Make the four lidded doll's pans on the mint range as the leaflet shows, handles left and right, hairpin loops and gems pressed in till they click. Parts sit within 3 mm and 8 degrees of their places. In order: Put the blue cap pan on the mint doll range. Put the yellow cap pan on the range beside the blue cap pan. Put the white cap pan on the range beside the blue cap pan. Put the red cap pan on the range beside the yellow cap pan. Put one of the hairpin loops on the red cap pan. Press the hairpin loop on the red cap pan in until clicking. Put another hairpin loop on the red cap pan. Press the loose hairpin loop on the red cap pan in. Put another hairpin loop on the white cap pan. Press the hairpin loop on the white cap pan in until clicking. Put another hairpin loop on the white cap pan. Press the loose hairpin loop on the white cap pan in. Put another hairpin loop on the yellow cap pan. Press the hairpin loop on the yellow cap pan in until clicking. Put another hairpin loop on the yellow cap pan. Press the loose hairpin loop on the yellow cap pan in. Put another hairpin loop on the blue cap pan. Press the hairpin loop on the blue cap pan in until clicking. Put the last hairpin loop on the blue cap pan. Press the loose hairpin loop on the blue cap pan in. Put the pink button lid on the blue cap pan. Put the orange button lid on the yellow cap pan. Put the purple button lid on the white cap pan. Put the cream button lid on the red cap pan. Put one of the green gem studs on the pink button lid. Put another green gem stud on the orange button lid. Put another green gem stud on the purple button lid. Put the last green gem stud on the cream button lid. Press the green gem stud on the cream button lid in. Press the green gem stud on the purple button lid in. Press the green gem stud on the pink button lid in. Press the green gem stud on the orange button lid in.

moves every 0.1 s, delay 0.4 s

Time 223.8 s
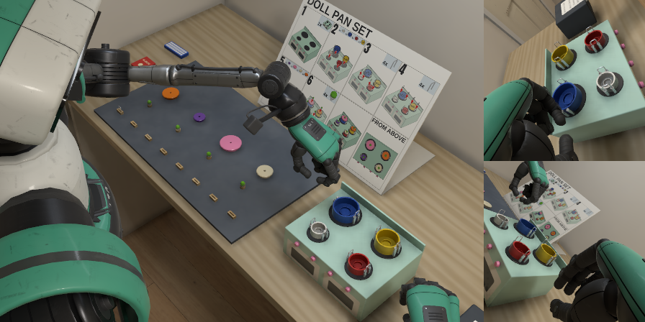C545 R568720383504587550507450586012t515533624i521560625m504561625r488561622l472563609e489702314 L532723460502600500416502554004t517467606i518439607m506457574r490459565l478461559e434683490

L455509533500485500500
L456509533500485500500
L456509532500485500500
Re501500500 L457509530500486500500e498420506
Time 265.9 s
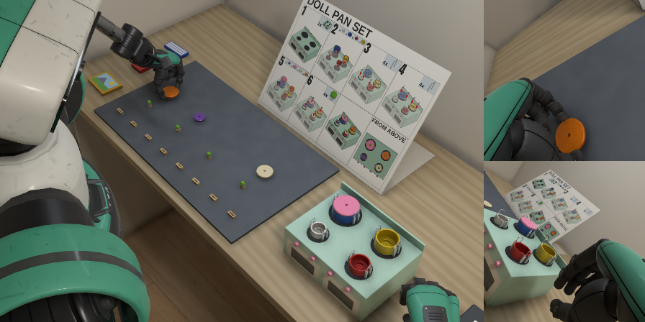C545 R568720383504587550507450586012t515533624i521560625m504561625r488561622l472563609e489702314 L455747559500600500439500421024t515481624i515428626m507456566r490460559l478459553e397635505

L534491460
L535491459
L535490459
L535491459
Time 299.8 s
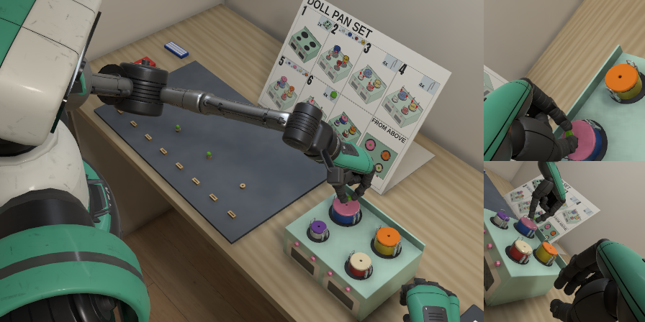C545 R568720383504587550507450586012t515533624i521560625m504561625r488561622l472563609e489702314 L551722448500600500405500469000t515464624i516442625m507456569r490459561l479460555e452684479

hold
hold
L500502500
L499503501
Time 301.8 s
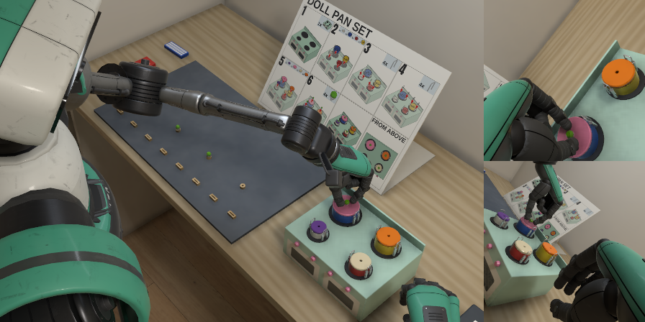C545 R568720383504587550507450586012t515533624i521560625m504561625r488561622l472563609e489702314 L550724448499600499405499469004t515467625i516440626m507456569r490459561l479460555e452684480

L500499500m500500502r500500502
Lm500500502l500501501
hold
L499499500m500500502
L499498500l501500501
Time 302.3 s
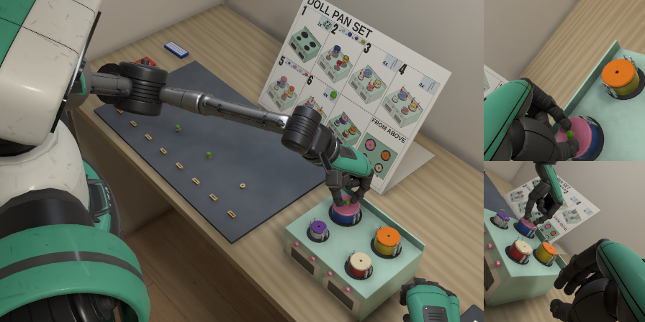C545 R568720383504587550507450586012t515533624i521560625m504561625r488561622l472563609e489702314 L550724448499600499405499469005t515467624i516439626m507456572r490460565l478460558e452684480

hold
Ll501500501
hold
hold
L500495500
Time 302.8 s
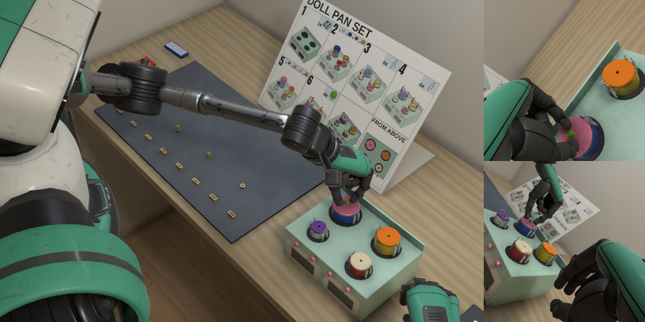C545 R568720383504587550507450586012t515533624i521560625m504561625r488561622l472563609e489702314 L550723448499600499405499469005t515467624i516439626m507456574r490460566l479461559e452684480

L500489500
L496484503500498500500
L491484507500495500500t500502500i499498500
L482489514500492500500t500503500i499497500
L472496521500490500500
L464501527500489500500
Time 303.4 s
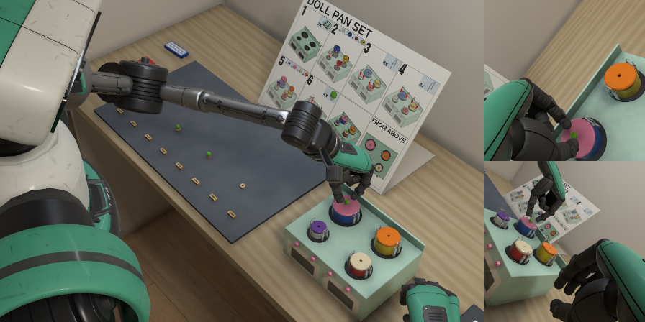C545 R568720383504587550507450586012t515533624i521560625m504561625r488561622l472563609e489702314 L550720448499600499405499469005t515467624i516439626m507456575r490460566l479461560e452683480

L460504530500489501500
L458509531500488501500e461493521
L459513531500487501500
L459516531500487501500
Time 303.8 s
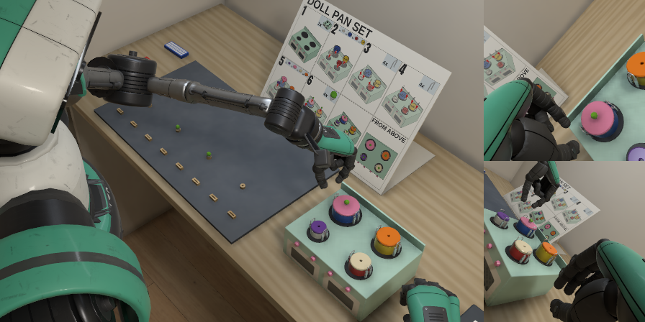C545 R568721383504587550507450586012t515533624i521560625m504561625r488561622l472563609e489702314 L541716455500600499410500457009t515470624i515436626m507456575r490460566l479461560e446683485

L460518530500488500500
L460519530500488500500
L459518530500488501500
L459518530500488501500
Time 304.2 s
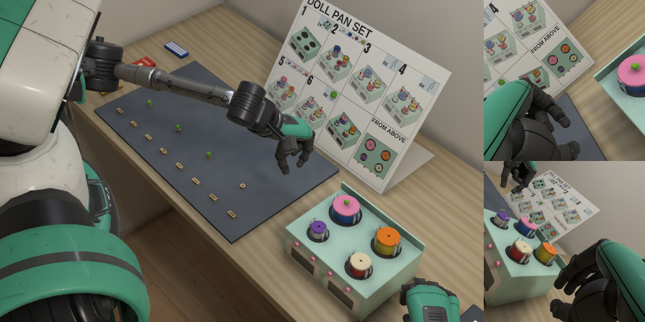C545 R568720383504587550507450586012t515533624i521560625m504561625r488561622l472563609e489702314 L521722470500600499420499439009t515470624i515436626m507456575r490460566l479461560e425679495

L460518529500488501500
L460517529501487500500
L460517529501487500500
L463517528500489501500
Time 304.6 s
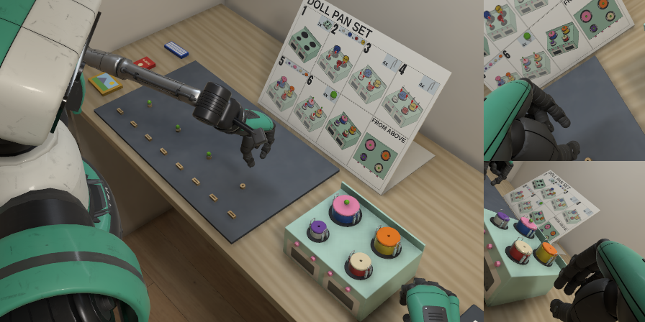C545 R568720383504587550507450586012t515533624i521560625m504561625r488561622l472563609e489702314 L503730483500600500433500426009t515470624i515436626m507456575r490460566l479461560e408671500

L467515525500490501500
L475510518500492500500
L485506511500495500500
L493503505
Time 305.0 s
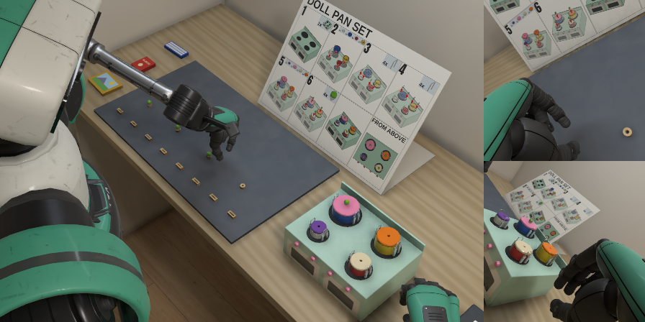C545 R568720383504587550507450586012t515533624i521560625m504561625r488561622l472563609e489702314 L488736494501600500445501416009t515470624i515436626m507456575r490460566l479461560e400661502

hold
hold
hold
L502502503
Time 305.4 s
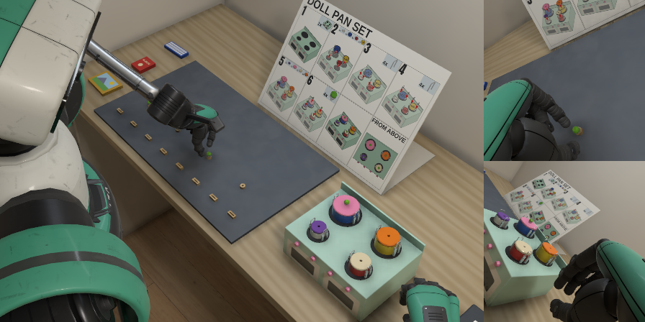C545 R568720383504587550507450586012t515533624i521560625m504561625r488561622l472563609e489702314 L479740501501600500454500411009t515470624i515436626m507456575r490460566l479461560e397651504

L504506506500499500500
L505510507
L504513507
L502513504
L501510502
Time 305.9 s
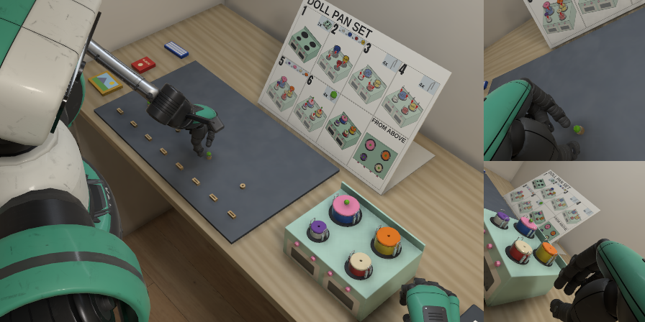C545 R568720383504587550507450586012t515533624i521560625m504561625r488561622l472563609e489702314 L479741501500600500454500411009t515470624i515436626m507456575r490460566l479461560e397652504

L500505500
hold
hold
Lt500496500i500504500
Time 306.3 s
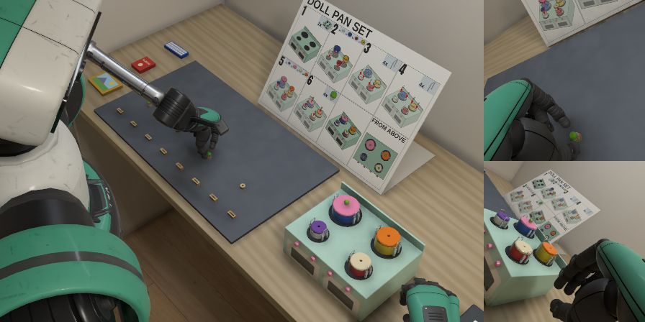C545 R568720383504587550507450586012t515533624i521560625m504561625r488561622l472563609e489702314 L481746504500600500455500411009t515470624i515436626m507456575r490460566l479461560e397657503

Lt500494500i501506500
Lt500494500i501506500
Lt500495500i501507500
Lt500495500i501506500
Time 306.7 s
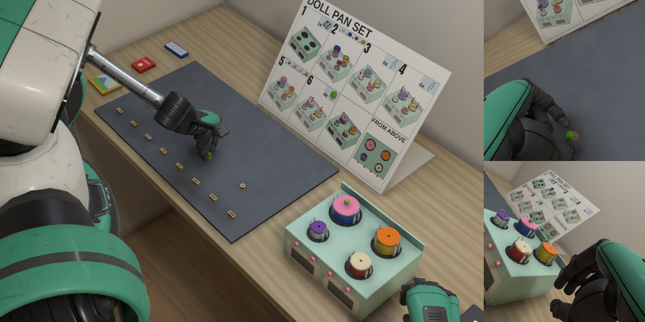C545 R568720383504587550507450586012t515533624i521560625m504561625r488561622l472563609e489702314 L481747504500600500455500411008t515470625i515437626m507456575r490460566l479461560e397658502

Lt500497499i500504499m500500499
Lt501495498i501505498m500500497r500500498l500500498
Lr500500497
Lm500500497l500500497
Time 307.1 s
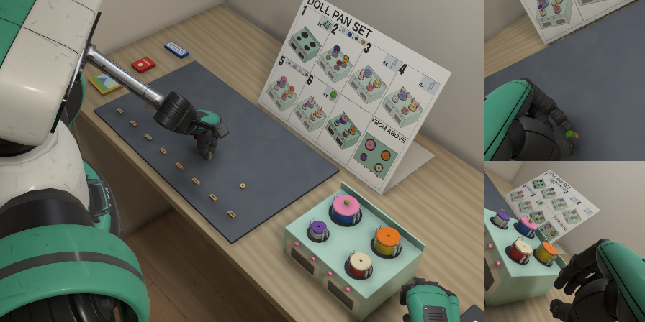C545 R568720383504587550507450586012t515533624i521560625m504561625r488561622l472563609e489702314 L481747504500600500455500411001t515465625i516442626m507456575r490460566l479461560e397658502

Lt500496499m500500497r500500497
hold
Lm500500498r500499498l500499498
L500497500
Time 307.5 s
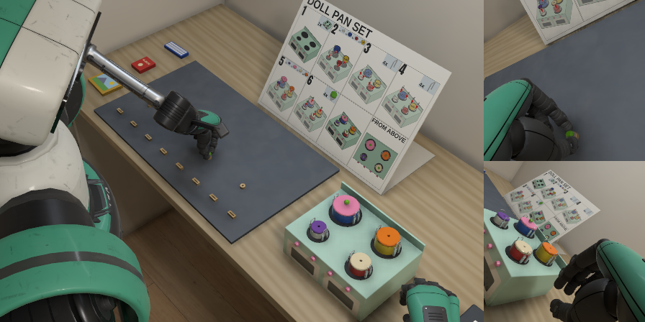C545 R568720383504587550507450586012t515533624i521560625m504561625r488561622l472563609e489702314 L481747504500600500455500411000t515465624i516443626m507456572r490460564l479461557e397658502

L500495500
L500493500
L501490500
L505482497500503500500
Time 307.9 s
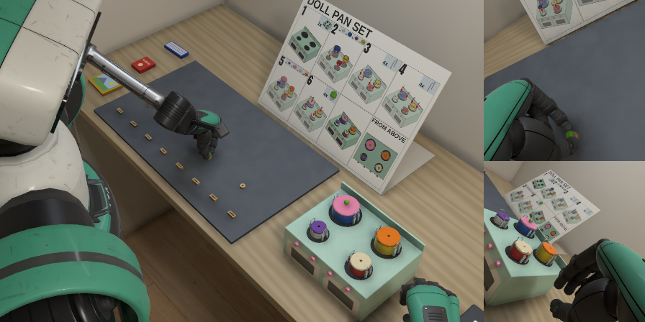C545 R568720383504587550507450586012t515533624i521560625m504561625r488561622l472563609e489702314 L481747504500600500455500411000t515465625i516443626m507456569r490460561l479460555e397658502

L510476491500506500500
L521476482500508500500
L531480473500509500500e513522498
L537482468500510500500e520532495
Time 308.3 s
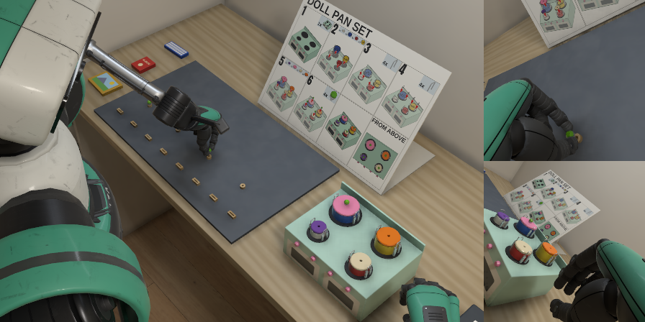C545 R568720383504587550507450586012t515533624i521560625m504561625r488561622l472563609e489702314 L481743504500600500454500411000t515465625i516443626m507456569r490459561l479459555e397656503

L540483466500510500500e525537492
L540483465500510500500t501495498i500504498e529536490
L540483464500511500500
L540482464500511500500
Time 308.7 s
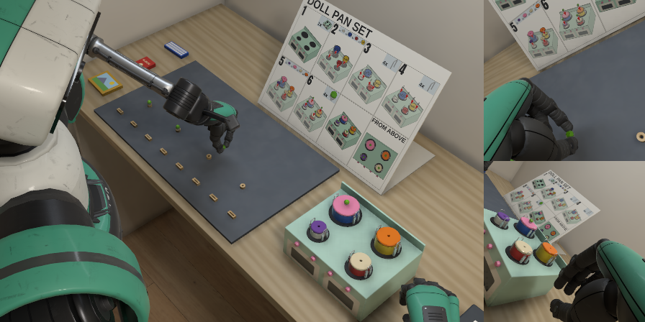C545 R568720383504587550507450586012t515533624i521560625m504561625r488561622l472563609e489702314 L494733493500600500442500418000t515465625i516443626m507456569r490459561l479459555e402662503

L540482465500510500500
L540482465500510499500
L540483464500510499500
L540486464500510499500
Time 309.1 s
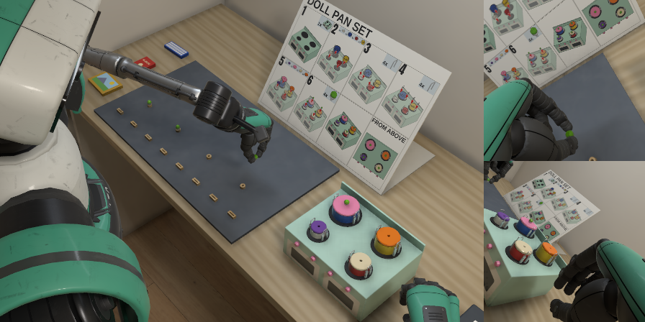C545 R568720383504587550507450586012t515533624i521560625m504561625r488561622l472563609e489702314 L509727479500600500432500427000t515464624i516443625m507456569r490459561l479459555e412673499

L540489464500510499500t501496500e543506480
L541493463500511499500e542502479
L541496463500511499500
L541498463500510499500
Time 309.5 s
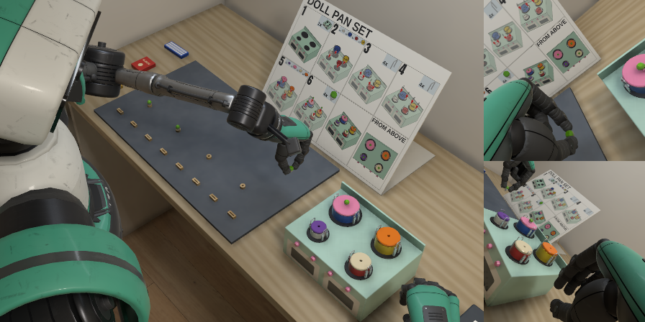C545 R568720383504587550507450586012t515533624i521560625m504561625r488561622l472563609e489702314 L528719462500600500420500440000t515464624i516443625m507456569r490459561l479459555e435684489

L541499463500510499500
L541499463500510499500
L540500465500510499500
L534502471500508499500
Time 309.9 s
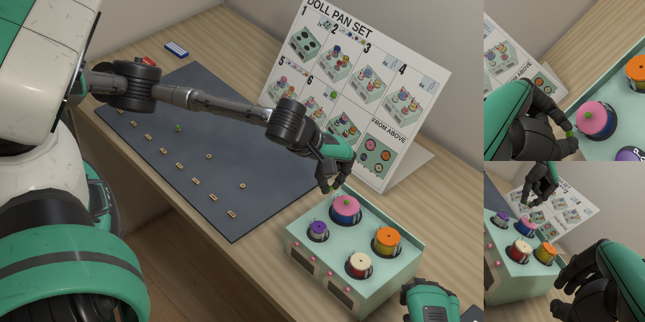C545 R568720383504587550507450586012t515533624i521560625m504561625r488561622l472563609e489702314 L544717448500600500413500452000t515465625i516443625m507456569r490459561l479459555e449684482

L525504478500506499500
L515508487
L506512495499501499500
L501509499e499501501
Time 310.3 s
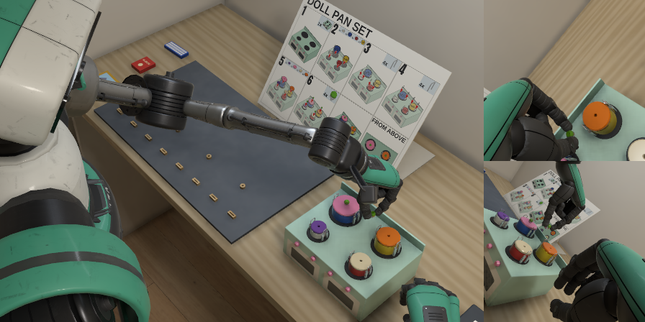C545 R568721383504587550507450586012t515533624i521560625m504561625r488561622l472563609e489702314 L563717431499600501406499466000t515465625i516443625m507456569r490459561l479459555e467681465

hold
L500500501500500499500
hold
hold
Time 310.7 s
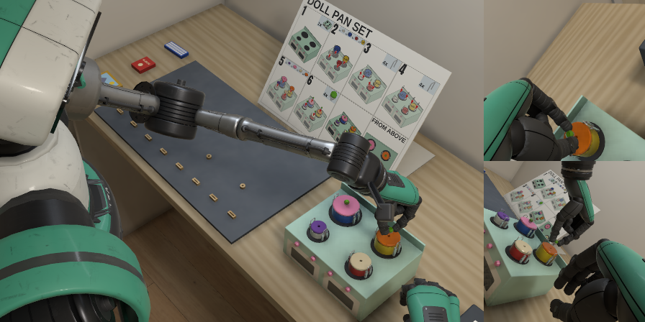C545 R568721383504587550507450586012t515533624i521560625m504561625r488561622l472563609e489702314 L567721427500600500405500469000t515465625i516443625m507456569r490459561l479459555e470681461

L500500502
L500501503
L500502503
L500502502500500501500
hold
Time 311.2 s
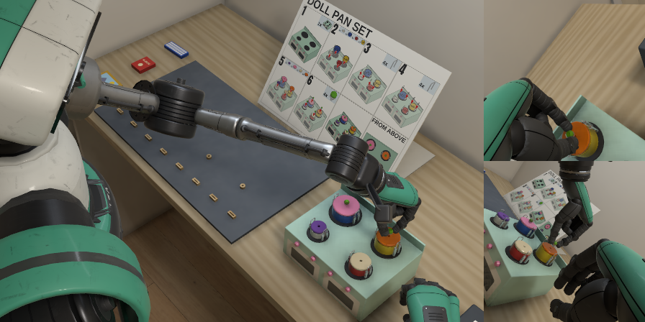C545 R568720383504587550507450586012t515533624i521560625m504561625r488561622l472563609e489702314 L567721428500600500405500470000t515465625i516443625m507456569r490459561l479459555e469681462

hold
hold
hold
L500501499
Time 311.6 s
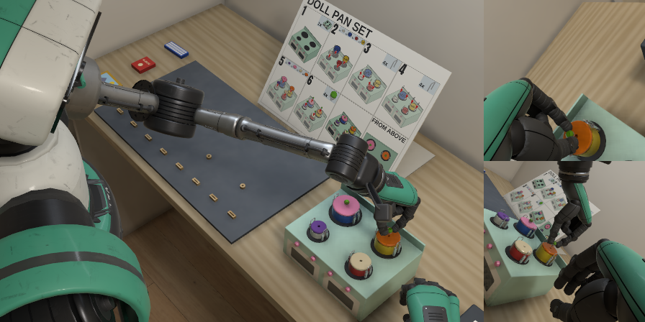C545 R568720383504587550507450586012t515533624i521560625m504561625r488561622l472563609e489702314 L567722429500600500405500469000t515465625i516443625m507456569r490459561l479459555e469681462

L500502498500500501500
L500503499
L500502500
L499502500
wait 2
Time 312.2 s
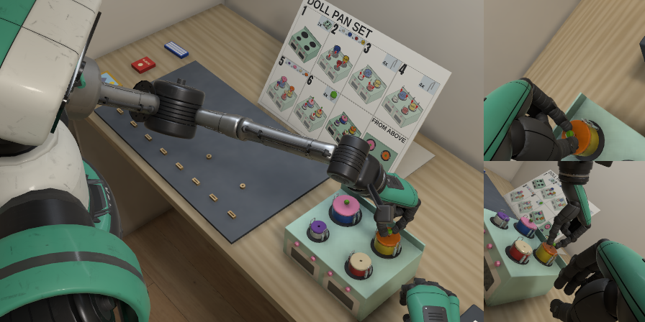C545 R568720383504587550507450586012t515533624i521560625m504561625r488561622l472563609e489702314 L568722428499600500405499469000t515465625i516443625m507456569r490459561l479459555e470681462

Lt500495498i500503499
Lt500496498
Lt500499500i500501500
L500499500t500501501i500500499
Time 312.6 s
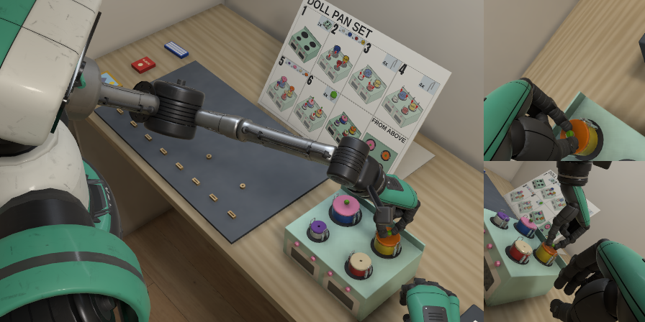C545 R568720383504587550507450586012t515533624i521560625m504561625r488561622l472563609e489702314 L567723428499600500405499469000t515465625i516443625m507456569r490459561l479459555e469681461

Lt500502501i500499500
Lt501502500i500498500
Lt501503499i500497500
hold
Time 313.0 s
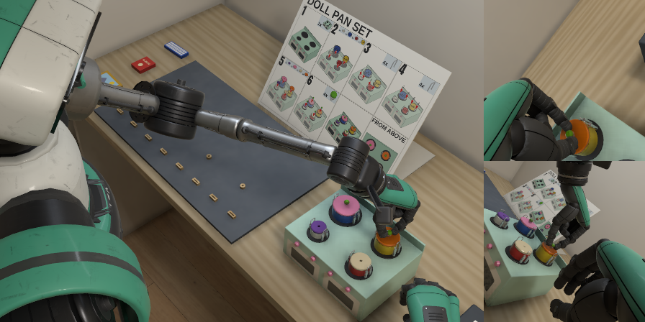C545 R568720383504587550507450586012t515533624i521560625m504561625r488561622l472563609e489702314 L567723428499600500405499469001t515465625i516442626m507456569r490459561l479459555e469681461

Lt500501500m500500502r500500502l500500502
Lm500501503l500502503
Lm500501504r500500503
Ll500501503
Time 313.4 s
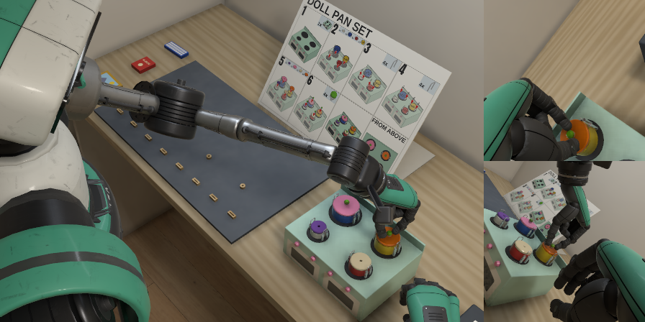C545 R568720383504587550507450586012t515533624i521560625m504561625r488561622l472563609e489702314 L567723428499600500405499469005t516468625i516440625m507456569r490459561l479459555e470681461

L500499500m499500502r500500502
Lr500500502
Lm500500501
L500499500
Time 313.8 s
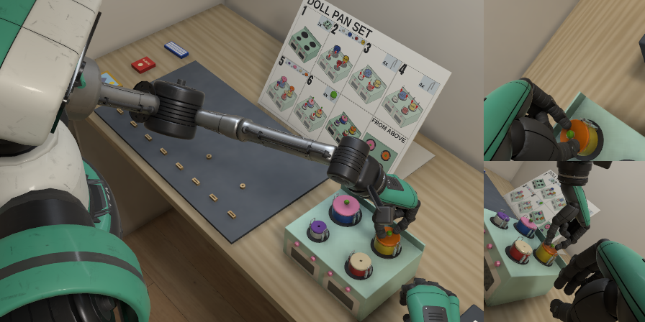C545 R568720383504587550507450586012t515533624i521560625m504561625r488561622l472563609e489702314 L567723428499600500405499469005t516468625i516439625m507457572r490459563l478461558e470681461

hold
L500498500
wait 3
L499494500
L499488501
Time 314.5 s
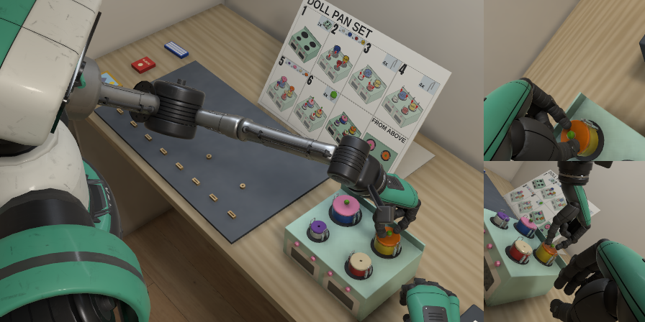C545 R568720383504587550507450586012t515533624i521560625m504561625r488561622l472563609e489702314 L568722428499600500405499469005t516468625i516439625m507457574r490459566l478461559e470681461

L495484505500498500500
L488485510500496500500t499502499i499497500
L478490519500494500500
L469497527500493500500
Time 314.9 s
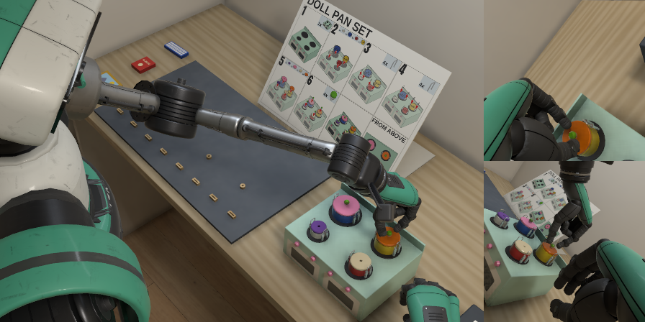C545 R568721383504587550507450586012t515533624i521560625m504561625r488561622l472563609e489702314 L567720428499600500405499469005t516468625i516439625m507457574r490459566l478461559e470681462

L463500533500492500500t500501500e470506531
L460500536500492501500
L459500537500492501500
L458502537500492501500
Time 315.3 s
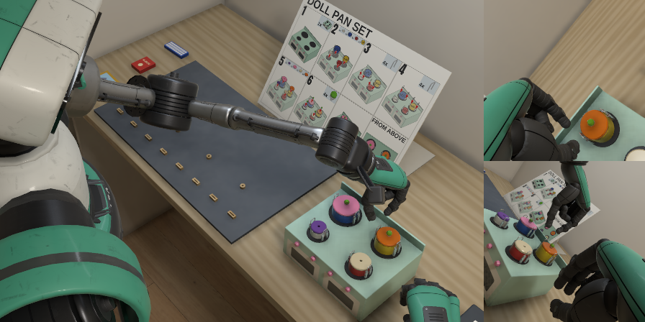C545 R568721383504587550507450586012t515533624i521560625m504561625r488561622l472563609e489702314 L559715436500600500408500462008t515470624i515437625m507457574r490459566l478461559e463682470

L458503537500492501500
L459505537500492501500
L459507537500491501500e457491525
L459510537500491501500e456486523
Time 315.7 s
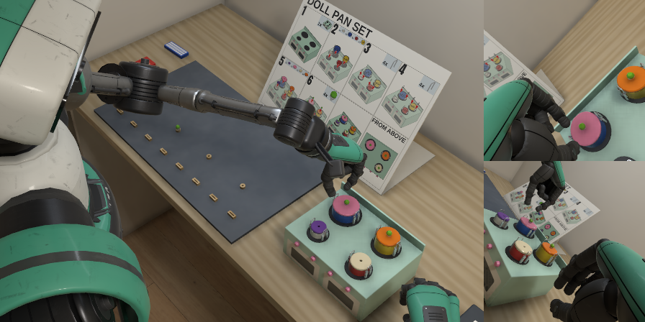C545 R568720383504587550507450586012t515533624i521560625m504561625r488561622l472563609e489702314 L543715449500600500412500452009t515471624i515436625m507457574r490459566l478461559e452684480

L459512536500492500500e455483520
L459514536500492500500e455480518
L459514536500491501500e457475516
L460513536500491501500e460468515
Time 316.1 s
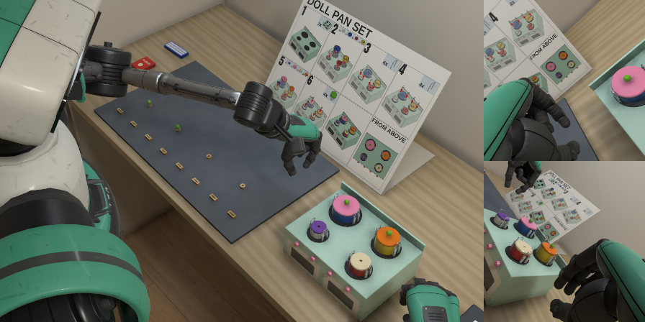C545 R568721383504587550507450586012t515533624i521560625m504561625r488561622l472563609e489702314 L526718465500600500419500442009t515471624i515436625m507457574r490459566l478461559e434682491

L460513536500492500500
L460515535500492500500
L460513535500492501500
L459513535500492501500
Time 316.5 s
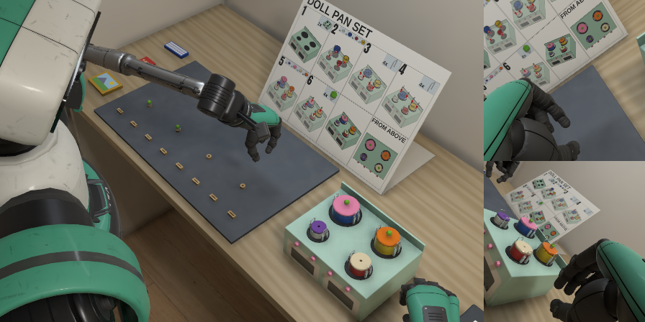C545 R568720383504587550507450586012t515533624i521560625m504561625r488561622l472563609e489702314 L506724483500600500428500431009t515471624i515436625m507457574r490459566l478461559e410669501

L460514535500492500500
L460514535500491500500
L459513535500491501500
L459513535500492501500
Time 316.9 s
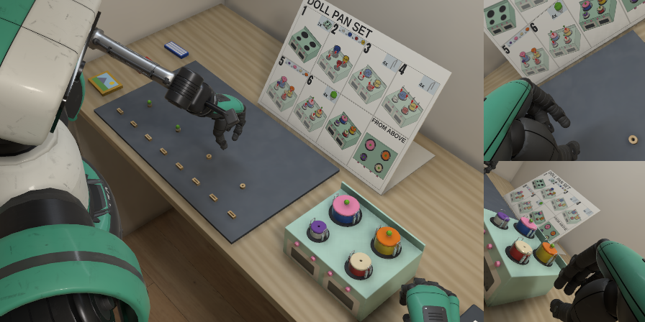C545 R568720383504587550507450586012t515533624i521560625m504561625r488561622l472563609e489702314 L491730496500600500435500424009t515471624i515436625m507457574r490459566l478461559e400655504

L462513533500492500500
L466511530500493500500
L474508522500495500500
L484505514500497500500
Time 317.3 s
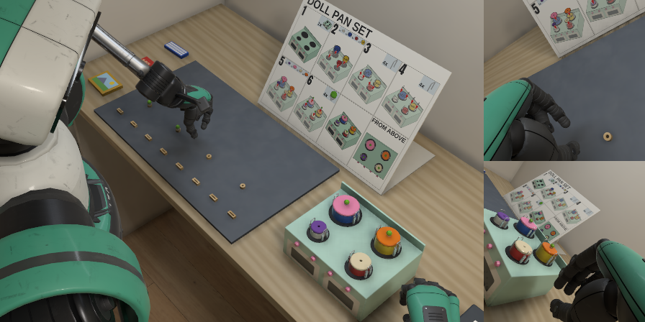C545 R568720383504587550507450586012t515533624i521560625m504561625r488561622l472563609e489702314 L473736511500600500446500416009t515471624i515436625m507457574r490459566l478461559e395636504

L493502506
L498501502500499501500
hold
hold
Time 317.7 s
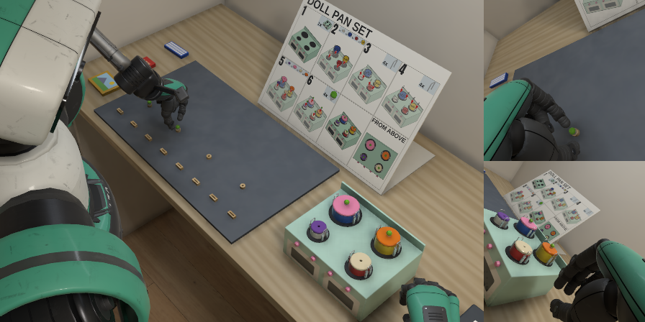C545 R568720383504587550507450586012t515533624i521560625m504561625r488561622l472563609e489702314 L461740522501600500453500412009t515471624i515436625m507457574r490459566l478461559e394627503

L502502502
L504505505
L505510506
L505514507
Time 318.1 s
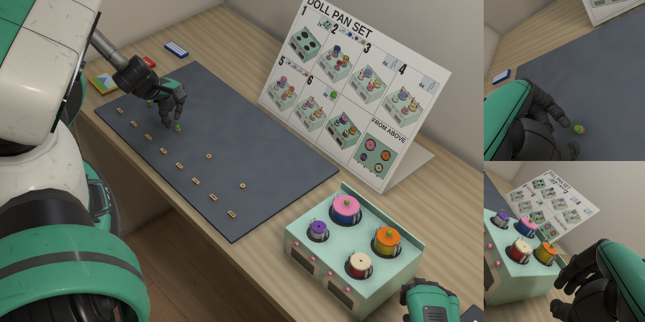C545 R568720383504587550507450586012t515533624i521560625m504561625r488561622l472563609e489702314 L459741524500600500454500411009t515471624i515436625m507457574r490459566l478461559e394627503

L503513504
L501509501
hold
hold
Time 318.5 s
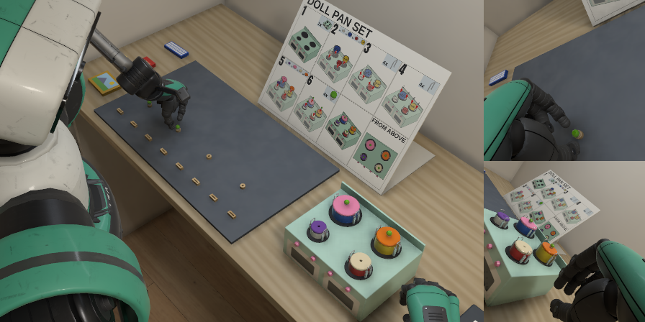C545 R568720383504587550507450586012t515533624i521560625m504561625r488561622l472563609e489702314 L461744526500600500454500411009t515471624i515436625m507457574r490459566l478461559e394630503

hold
L500500500t500497500i500502500
Lt500495500i500504500
hold
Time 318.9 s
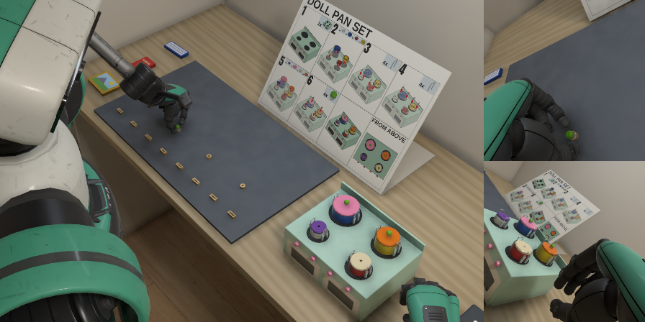C545 R568720383504587550507450586012t515533624i521560625m504561625r488561622l472563609e489702314 L462747526500600500454500411009t515471624i515436625m507457574r490459566l478461559e394635504

Lt500496500i500504500
Lt500496500i500504500
Lt500496500i501504500
Lt500499500i500502500
Lt501496499i501504499m500500499r500500499l501500499
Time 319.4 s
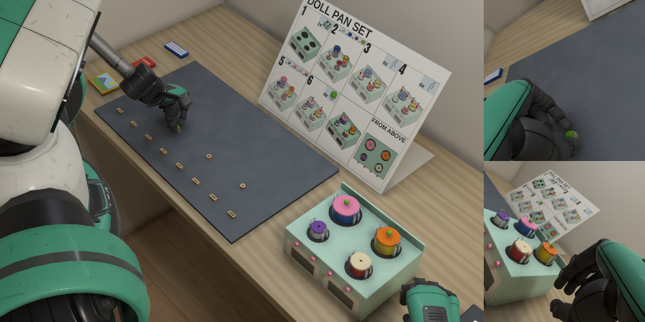C545 R568720383504587550507450586012t515533624i521560625m504561625r488561622l472563609e489702314 L462747526500600500454500411002t515466624i516440625m507457574r490459566l478461559e394635504

Lm500500497r500500497l501499498
Lt501495498i501506498l501500497
Lt500495499m500500497r499500497
Lm500500497l500500498
Li500504499r500499498
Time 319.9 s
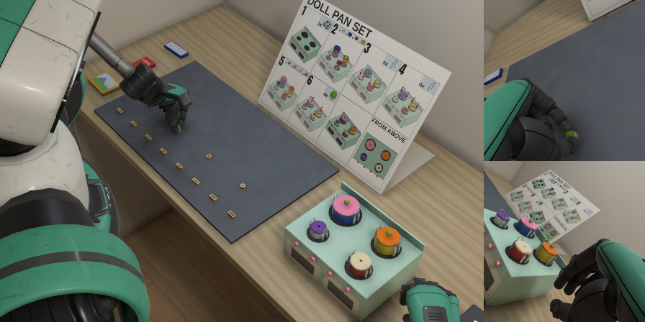C545 R568720383504587550507450586012t515533624i521560625m504561625r488561622l472563609e489702314 L462747526500600500454500411000t515464625i516442626m507457573r490459565l479461559e394635504

hold
L500497500
L500495500
L500494500
